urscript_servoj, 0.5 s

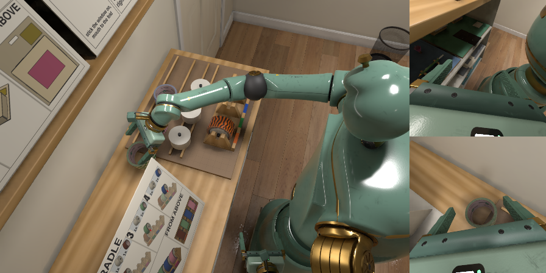R joints 84 0 -67 52 -138 66 -19, 701 64 967, 49 43 -75, 73 -68 8, 110. L joints -35 65 -23 131 112 -12 88, 218 160 796, 34 -81 -47, -93 -37 -4, 110. Torso joints 295. Camera 306 414 1823, 19 -47 -86, -94 -35 -1
servoj([1.4578, 0.0057, -1.1728, 0.8994, -2.4143, 1.1492, -0.3367]) # right
rq_move(1) # right
servoj([-0.6075, 1.1404, -0.4010, 2.2950, 1.9500, -0.2108, 1.5380]) # left
rq_move(0) # left
set_torso([0.295])

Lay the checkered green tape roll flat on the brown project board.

servoj([1.4181, -0.0440, -1.1882, 0.7930, -2.4086, 1.0772, -0.3797]) # right
servoj([-0.6061, 1.1413, -0.4030, 2.2956, 1.9479, -0.2089, 1.5394]) # left
